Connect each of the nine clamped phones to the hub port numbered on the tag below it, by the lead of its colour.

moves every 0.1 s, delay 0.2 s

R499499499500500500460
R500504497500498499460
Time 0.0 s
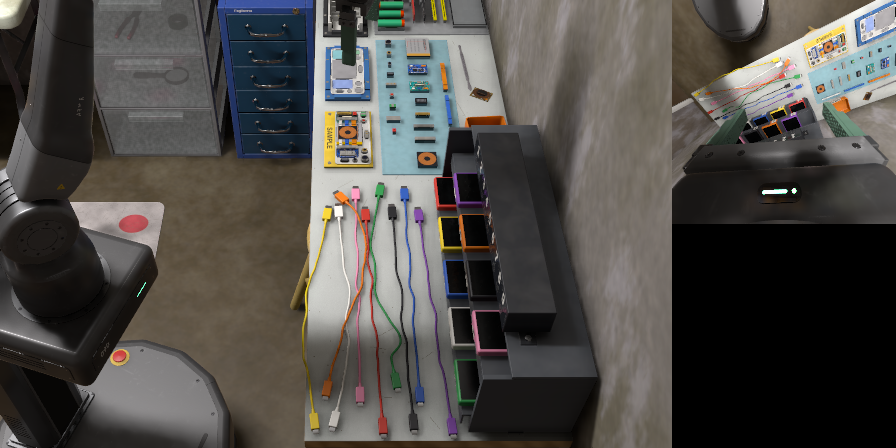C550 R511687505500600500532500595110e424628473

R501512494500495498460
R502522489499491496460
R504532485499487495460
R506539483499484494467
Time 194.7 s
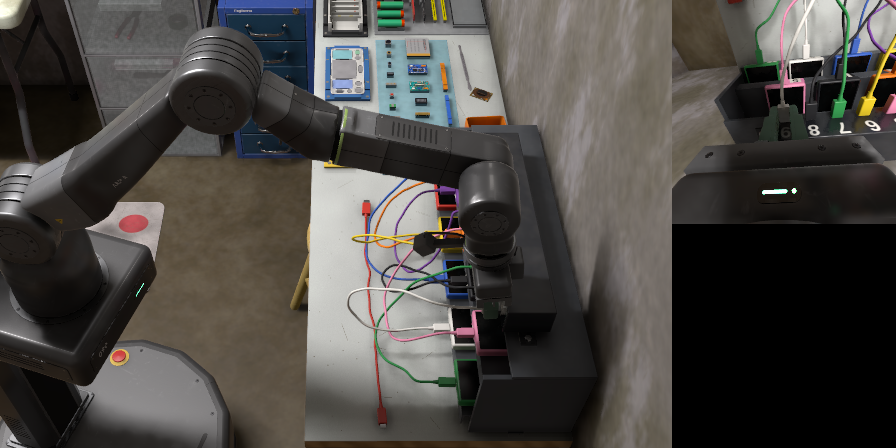C550 R558741416516599499501500600015e465653441

R498500500
hold
hold
R498500500500500500510
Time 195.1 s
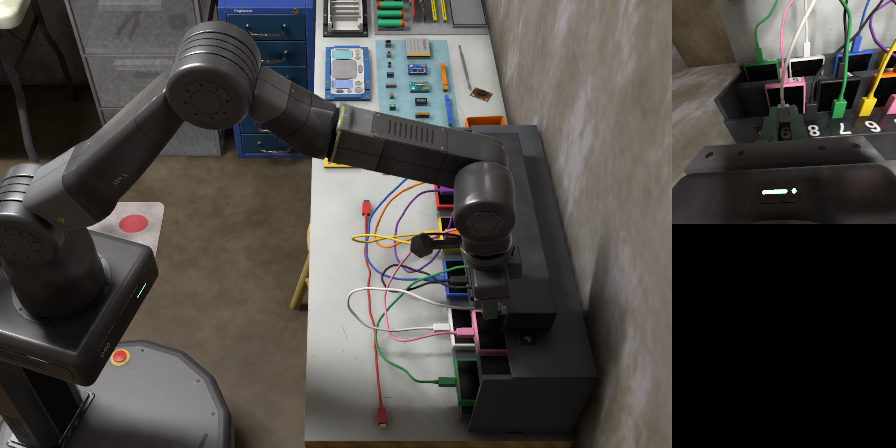C550 R558741416518598499501501600015e464652441

R498500500500500500507
hold
hold
hold
hold
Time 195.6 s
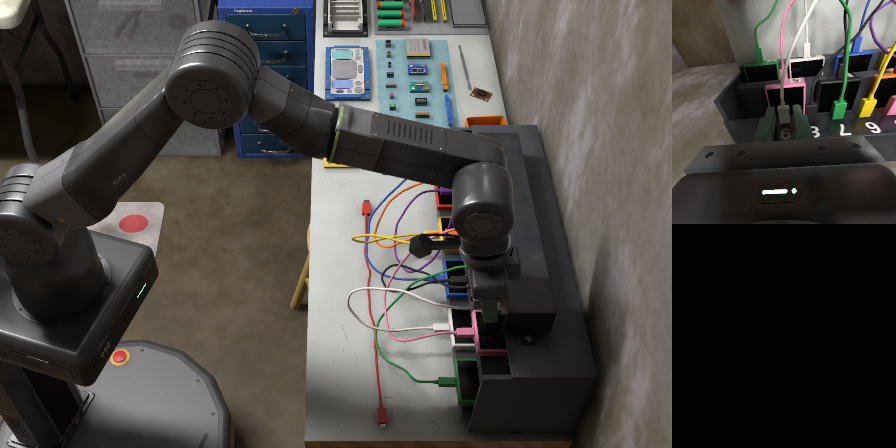C550 R558741416518598499501501600025e464652441

hold
hold
R496489499500501500500
R493480498500502500500
R489474494500508500500
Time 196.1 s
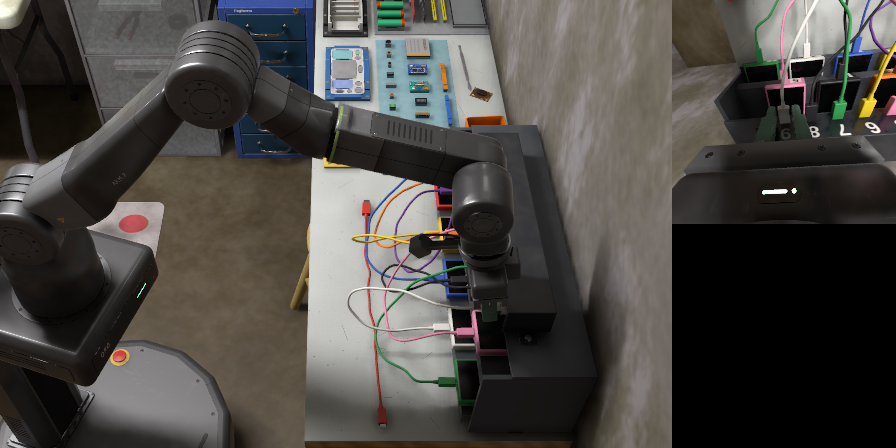C550 R558741416517598499501501600022e463651441

R484475491500515500500
R478480487500518501500
R474487483500519501500
R472497480500519500500
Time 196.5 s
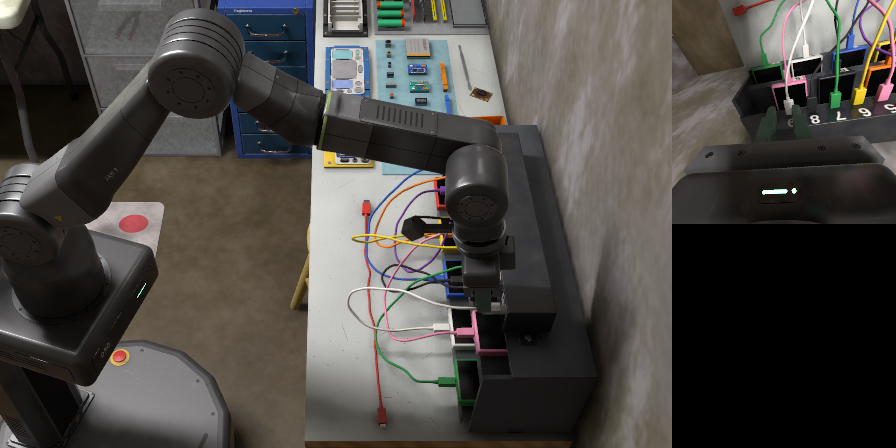C550 R551730412516599496520501598022e457645441

R472505479500519500500
R473512481500519501500
R475517482501518501500
R477520484501518500500
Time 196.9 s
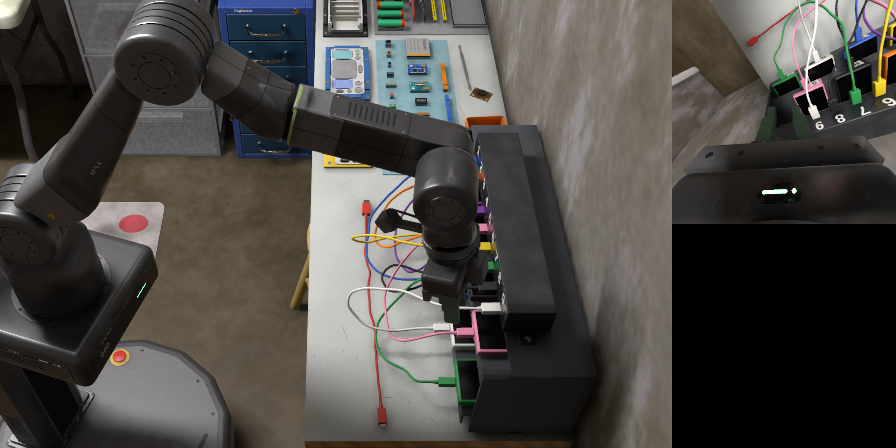C550 R539731404514599492548501588022e450640439

R478523485500519500500
R480525487500519500500
R482527488500519501500
R483529490500519501500
